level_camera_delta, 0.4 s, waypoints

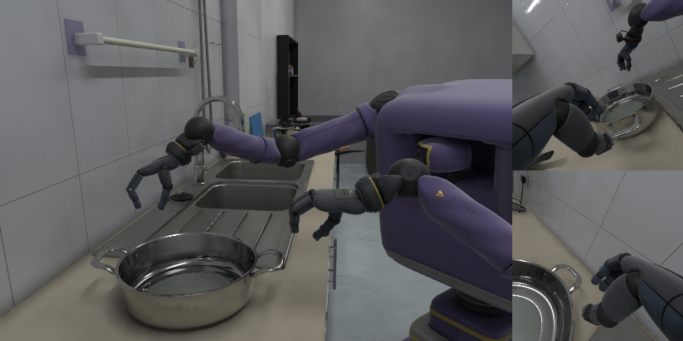R -243 274 855, -9 95 -30, -96 -17 -22, 34, tips 17 15 105, 26 65 107, 7 65 107. L 89 283 708, -48 86 18, 87 46 15, 34, tips 17 -15 105, 26 -65 106, 7 -65 106. Camera 437, 0 23 97, 100 2 0

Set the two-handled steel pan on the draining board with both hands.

R473517435523516533501t500500500i500500500m500500500 L472519509475515503501t500500500i500500500m500500500
